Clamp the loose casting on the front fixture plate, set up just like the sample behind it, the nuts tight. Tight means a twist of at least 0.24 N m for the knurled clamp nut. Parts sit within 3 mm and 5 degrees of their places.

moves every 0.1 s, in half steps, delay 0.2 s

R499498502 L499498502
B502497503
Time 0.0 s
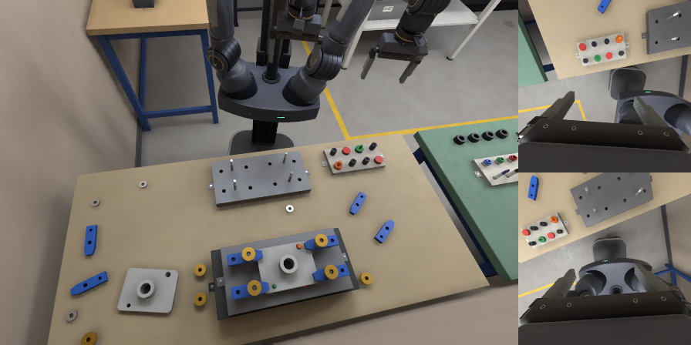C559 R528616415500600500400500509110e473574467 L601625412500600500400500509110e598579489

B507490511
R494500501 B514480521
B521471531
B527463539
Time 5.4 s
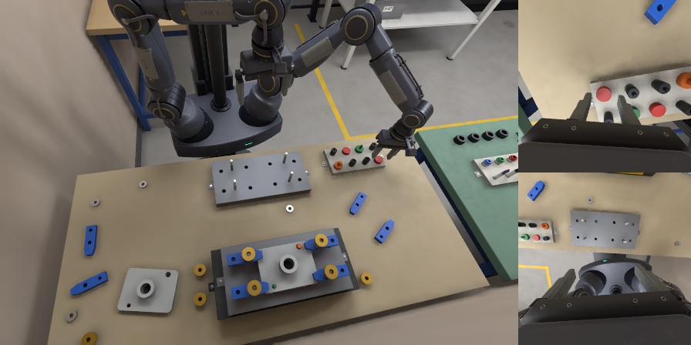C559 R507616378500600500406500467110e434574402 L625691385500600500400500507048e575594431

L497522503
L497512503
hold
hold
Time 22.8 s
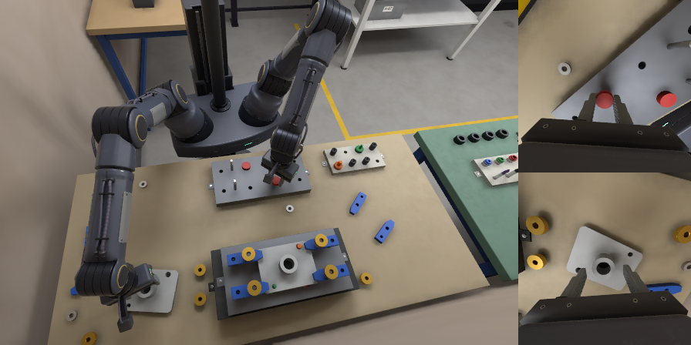C559 R429690269500600500411500454068e427610344 L524692355500600500417500556031e546584413

L500508503
L500508503
L500508503
L500506503
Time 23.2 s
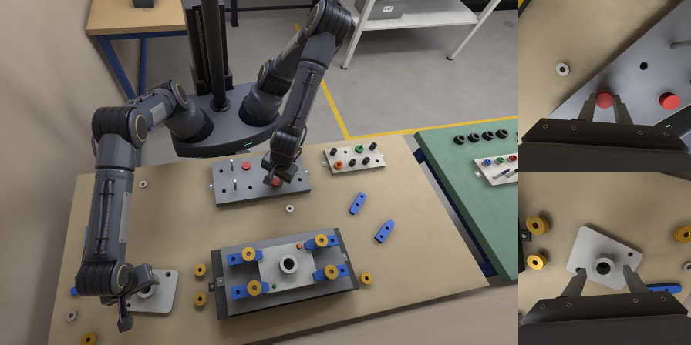C559 R429690269500600500411500454068e427610344 L524694355500600500417500556031e546585412

L502506501
L502506501
L500498503
hold
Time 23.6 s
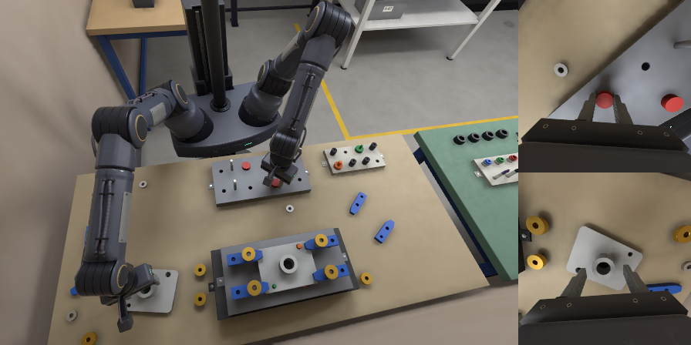C559 R429690269500600500411500454068e427610344 L524695355500600500417500556031e546586411

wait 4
L500498503500500500513
hold
hold
hold
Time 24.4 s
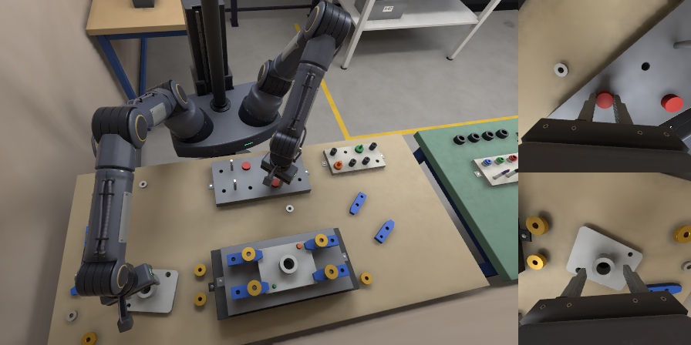C559 R429691269500600500411500454068e427610344 L524695355500600500417500556031e546585411

hold
L502486501
L502468501
L503442503
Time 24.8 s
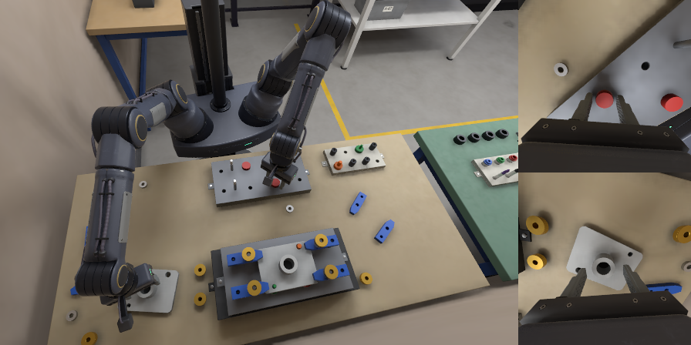C559 R429690269500600500411500454068e427610344 L524695355500600500417500556044e546585411

L509420505500500500504
L533420514500492500500
L564440526500482500500
L586468534500476500500
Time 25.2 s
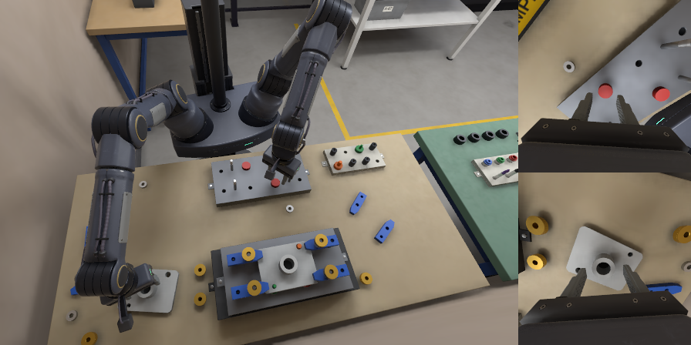C559 R429691269500600500411500454068e427610344 L524686355500600500417500556044e547582418

L594492536501476498500
L599506537501476498500
L599512537500476500500
L599514537500476500500
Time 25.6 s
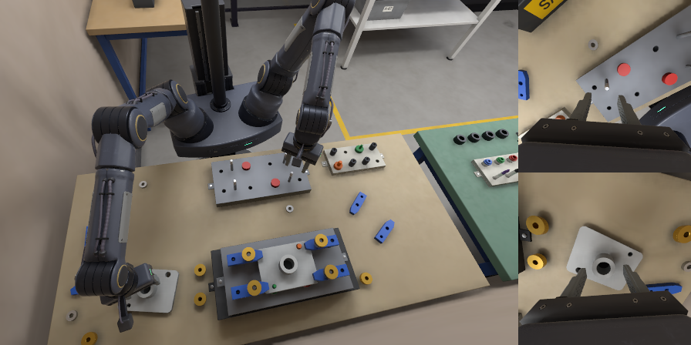C559 R429690269500600500411500454068e427610344 L541675362500600500409500542048e551580431

L596514538501476498500
L594516536500476500500
L593518535500476500500
L583522532501480498500
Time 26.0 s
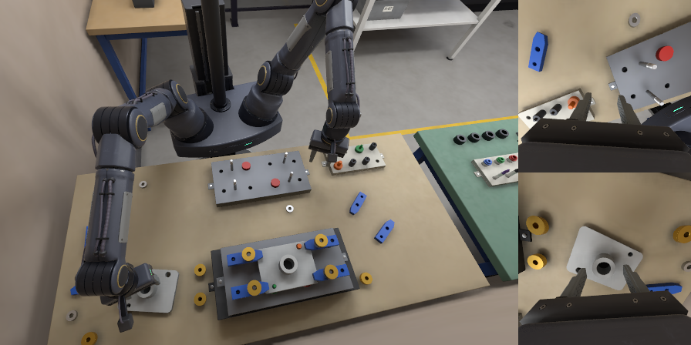C559 R429690269500600500411500454068e427610344 L563679369500600500403500525048e554580437

L571526527500482497500
L544526518498488499500
L522524511
L508516506
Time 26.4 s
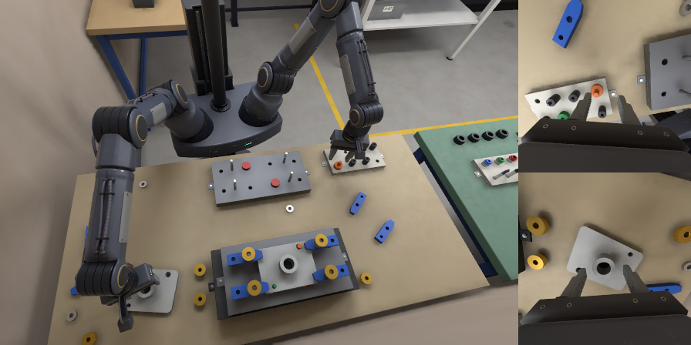C559 R429690269500600500411500454068e427610344 L581684376500600500400500509048e557582437

hold
hold
hold
hold
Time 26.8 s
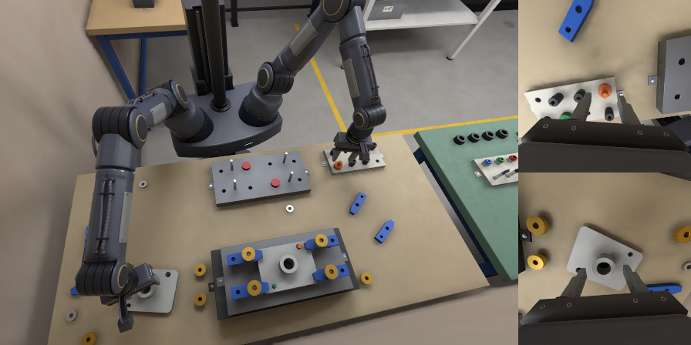C559 R429690269500600500411500454068e427610344 L585687377500600500400500507048e559582435

hold
L500514500
L500528500
L499536502
L499534502
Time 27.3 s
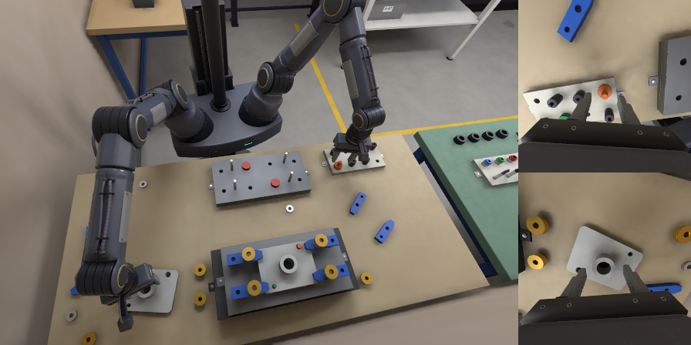C559 R429690269500600500411500454068e427610344 L585688377500600500400500507048e559583435

L499530502
L499524502
L500512503
L500502503
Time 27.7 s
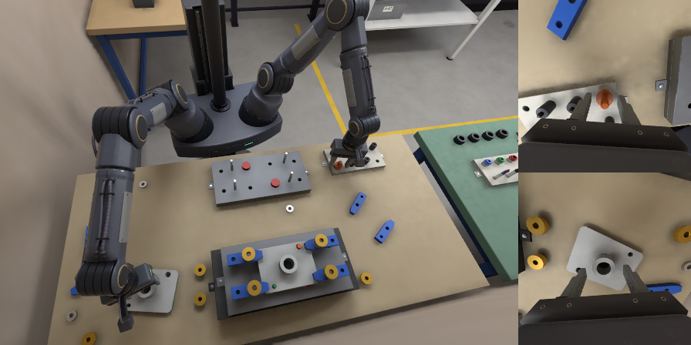C559 R429690269500600500411500454068e427610344 L585697377500600500400500507048e561585430

hold
L499498502500500500460
L499498502500500500460
L499498502500500500460
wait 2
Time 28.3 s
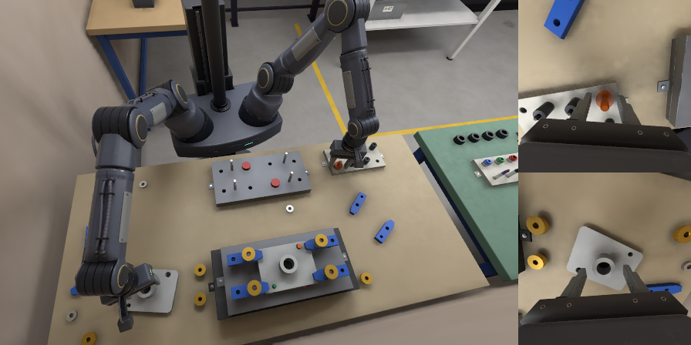C559 R429690269500600500411500454068e427610344 L585698377500600500400500507048e561585429

L499500502500500500464
hold
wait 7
L499482502
L499464502
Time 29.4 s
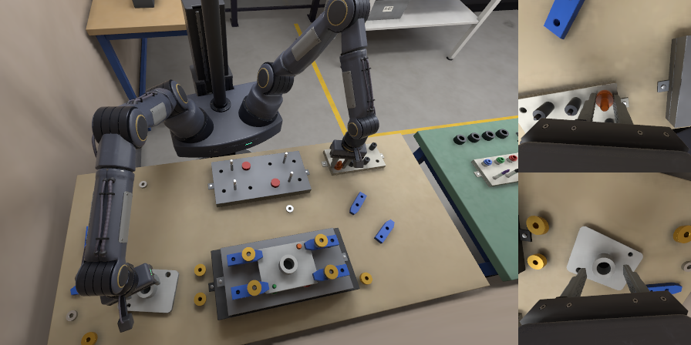C559 R429690269500600500411500454068e427610344 L584698377500600500400500507031e561585429

L486442501
L469432500
L443436500
L422446501
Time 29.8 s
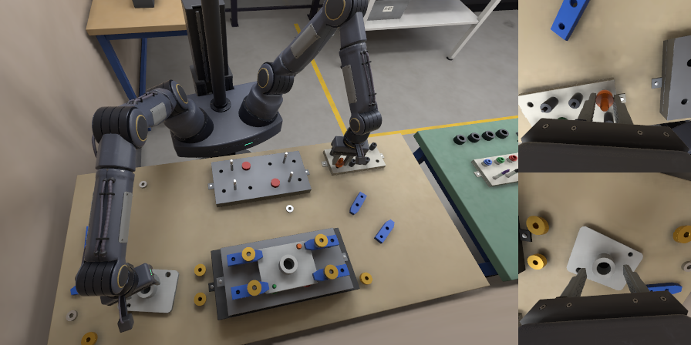C559 R429690269500600500411500454068e427610344 L583691377500600500400500507031e559583434

L408460502
L401470501
L399476500
L402478500
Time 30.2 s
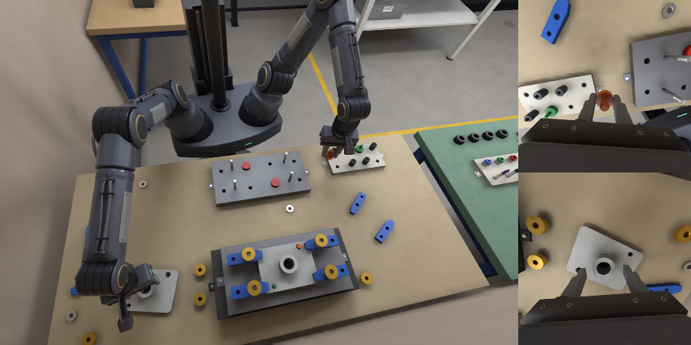C559 R429690269500600500411500454068e427610344 L568679377500600500400500507031e553579442

L399480500
L396482500
L399488500
L402500500
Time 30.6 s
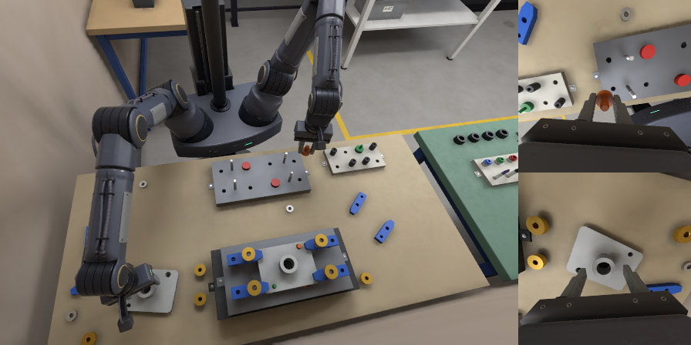C559 R429690269500600500411500454068e427610344 L546674377501600500400501507031e551578445

L413526501
L432552501
L463562501
L487562503
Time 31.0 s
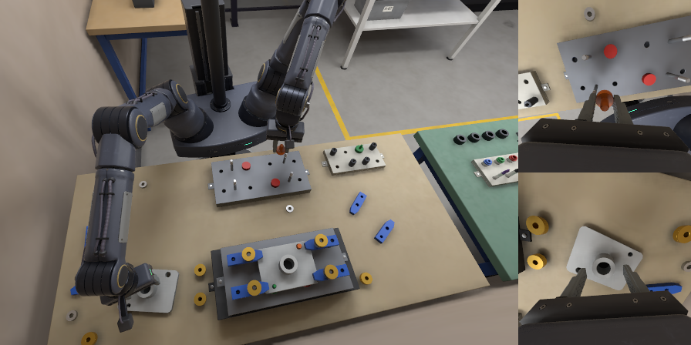C559 R429690269500600500411500454068e427610344 L524676376501600500400501507031e548578440

L499548504
L500532503
L502514501
hold
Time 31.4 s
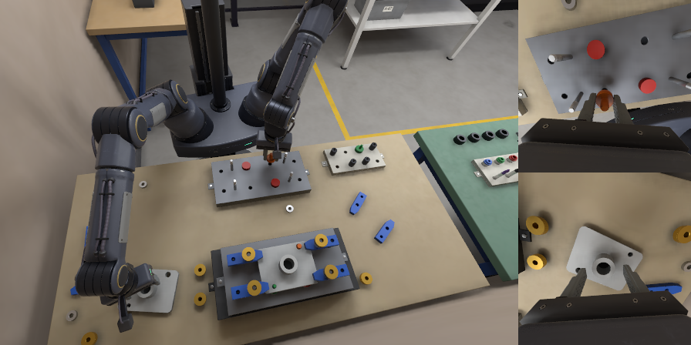C559 R429691269500600500411500454068e427610344 L519688376500600500400500507031e546579430

hold
L500498503
hold
hold
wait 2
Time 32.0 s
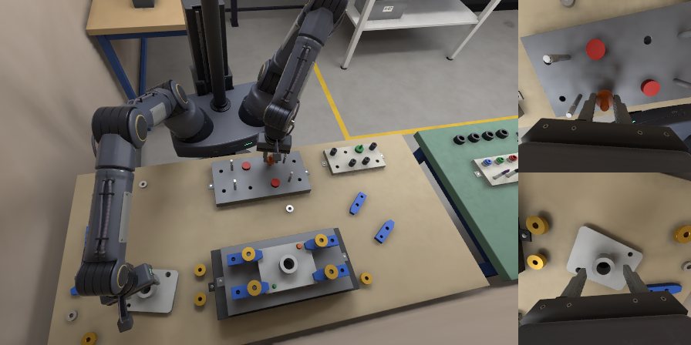C559 R429690269500600500411500454068e427610344 L520690376500600500400500507031e546579428

L500500503
L500502503
L500506503
L500508503
L500508503
L500508503
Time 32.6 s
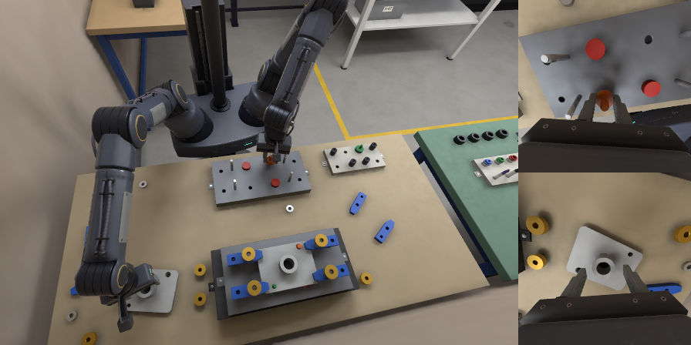C559 R429690269500600500411500454068e427610344 L519692376500600500400500507031e546579428

L502508501
L502508501
L500506503
L500508503
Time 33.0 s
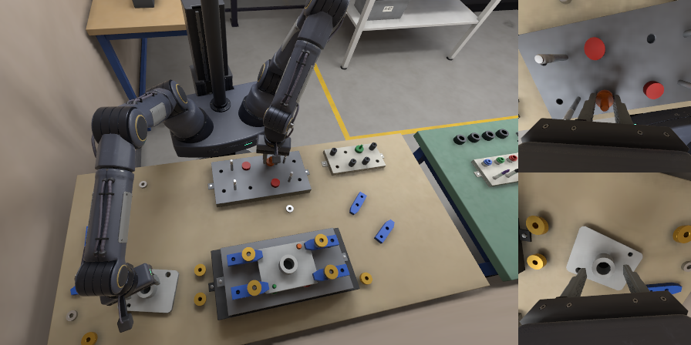C559 R429690269500600500411500454068e427610344 L519694376500600500400500507031e546580426

L502508501
L502506501
L500498503
hold
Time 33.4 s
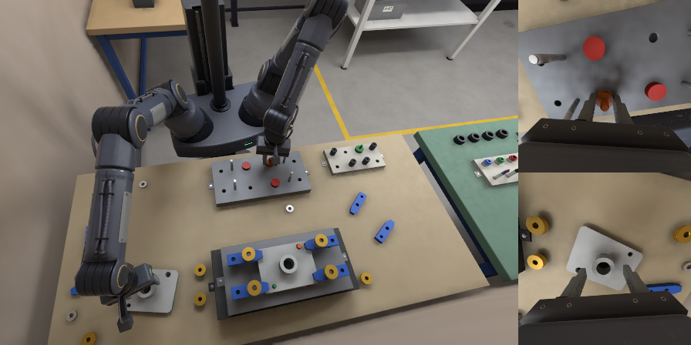C559 R429690269500600500411500454068e427610344 L519695377500600500400500507031e545580424

hold
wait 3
L502500501500500500513
hold
hold
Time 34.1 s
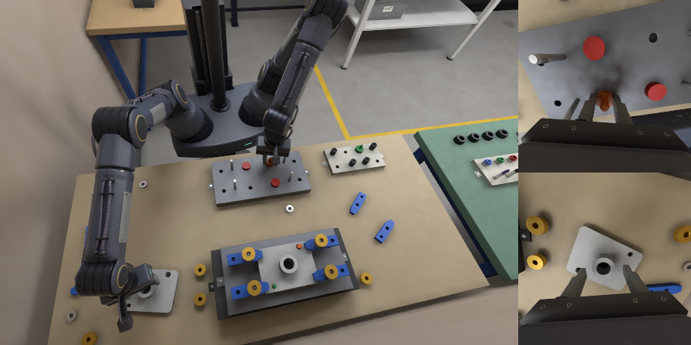C559 R429690269500600500411500454068e427610344 L519695377500600500400500507031e545580424

hold
L499496502
L499480502
L500462503
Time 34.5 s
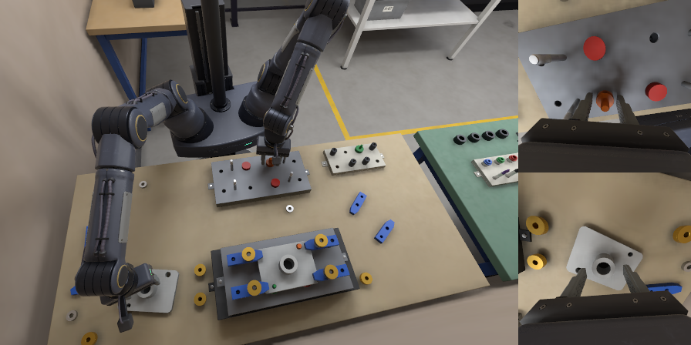C559 R429690269500600500411500454068e427610344 L520695376500600500400500507044e545580424

L502446504
L506436505500502500496
L531430510500508500500
L560436515500514500500
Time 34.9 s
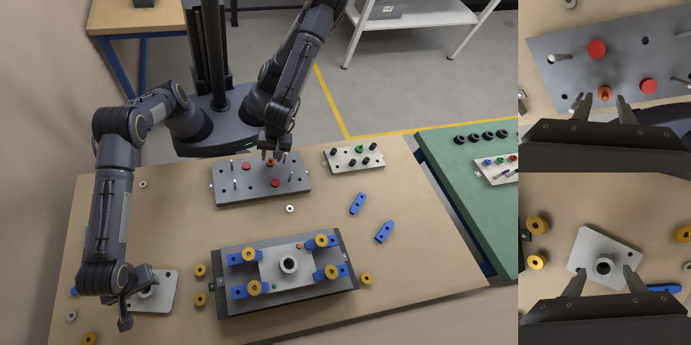C559 R429690269500600500411500454068e427610344 L520686377500600500400500507044e546579430

L586460521500520500500
L599486527501524498500
L602504530501524498500
L604512528500526500500
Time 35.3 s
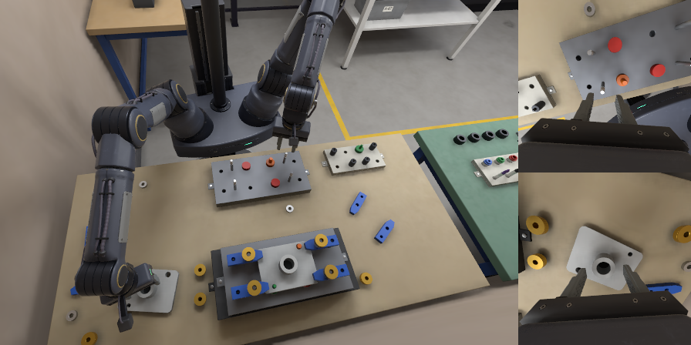C559 R429690269500600500411500454068e427610344 L532675379500600500401500517040e550578445

L604514528500526500500
L602514527500524497500
L602516527500524497500
L601520526498524499500
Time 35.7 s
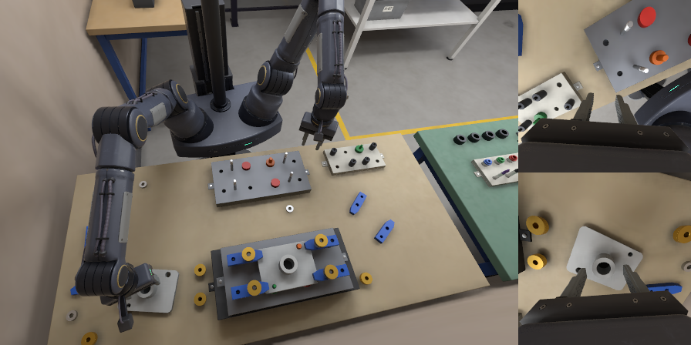C559 R429690269500600500411500454068e427610344 L554677385499600500407499536040e551578452

L587526523500522500500
L570530519501518498500
L544528513500512497500
L521522507
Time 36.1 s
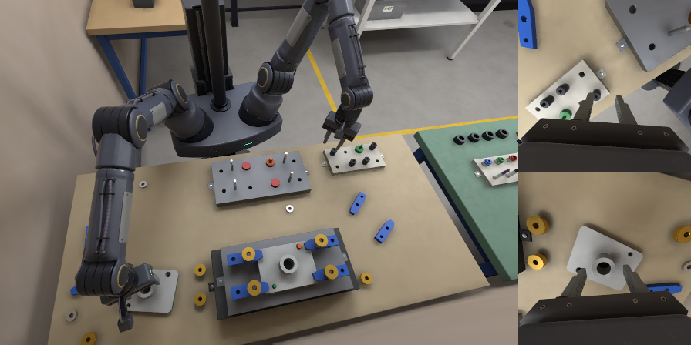C559 R429690269500600500411500454068e427610344 L577683391499600500415499553040e553579451

L507514504
L500504503500500500500
hold
hold
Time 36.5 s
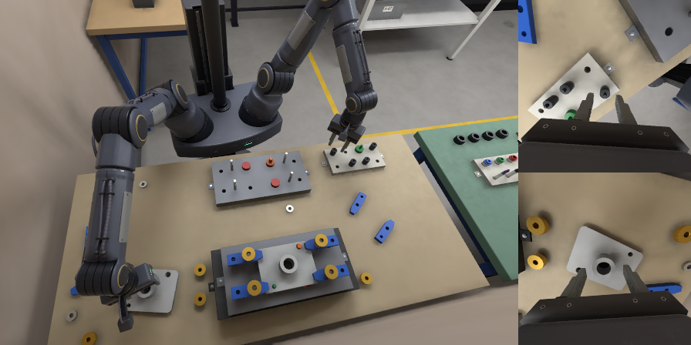C559 R429690269500600500411500454068e427610344 L582687392500600500417500556040e555580447

hold
hold
hold
L497500500
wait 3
L499512502
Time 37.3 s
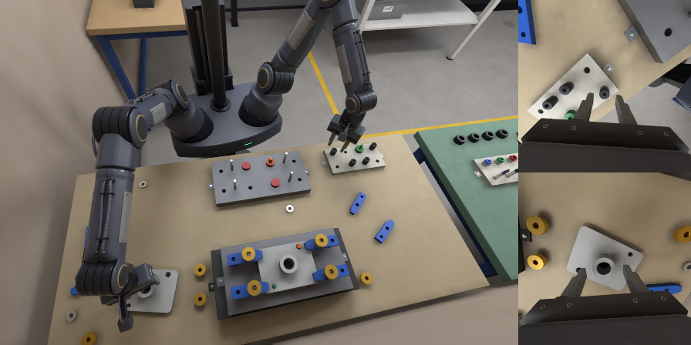C559 R429690269500600500411500454068e427610344 L581687391500600500417500556040e555580447

L499524502
L500530503
L500530503
L499526502
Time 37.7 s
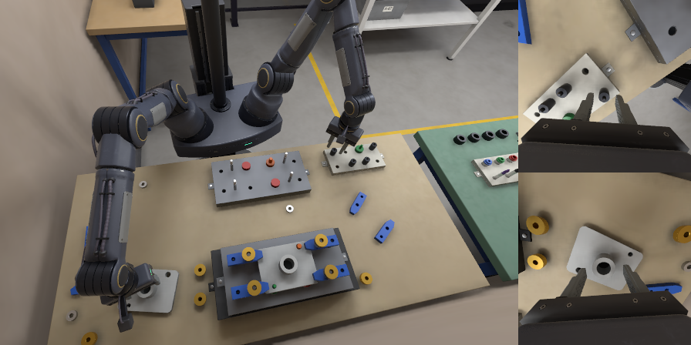C559 R429690269500600500411500454068e427610344 L581691391500600500417500556040e556580445

L499520502
L499510502
hold
L499500502
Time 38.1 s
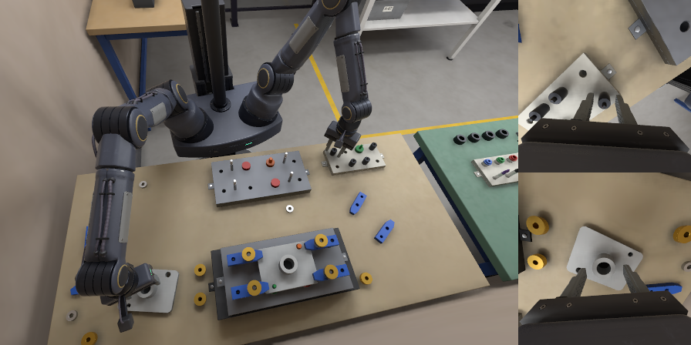C559 R429690269500600500411500454068e427610344 L581696391500600500417500556040e558581441

L499500502500500500460
hold
hold
L500498503
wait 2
